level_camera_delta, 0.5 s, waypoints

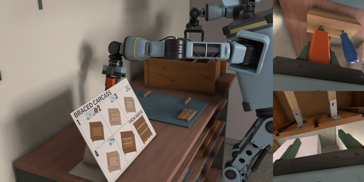R 403 536 2326, 2 100 -1, -91 2 41, 110. L -140 585 1522, -17 93 -32, 88 0 -48, 42. Base. Camera 750, -1 36 93, 100 2 0

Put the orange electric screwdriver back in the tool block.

R501500500 L501503500500500500528 B500500500
